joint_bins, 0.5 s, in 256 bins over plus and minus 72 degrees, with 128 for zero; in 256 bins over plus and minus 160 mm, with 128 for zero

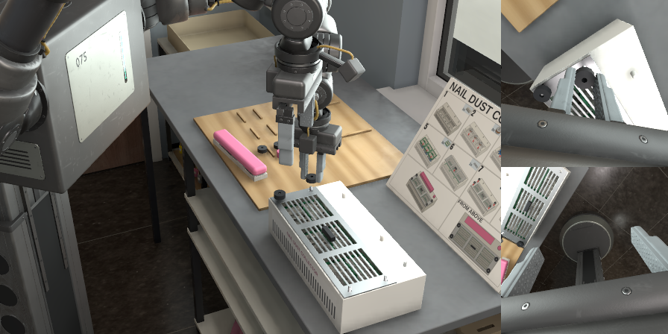R joints 149 -1 -146 97 -27 53 -173, 518 -99 434, 0 0 -100, 0 -100 0, 110. L joints 95 36 -110 114 -72 -4 71, 465 248 138, 0 -1 -100, 100 -9 0, 23. Torso joints 764. Base. Camera 752 -1014 988, -27 80 -54, 95 31 -1

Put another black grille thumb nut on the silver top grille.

128 128 128 128 128 128 128 255 125 127 127 126 130 125 127 0 128 128 128 128
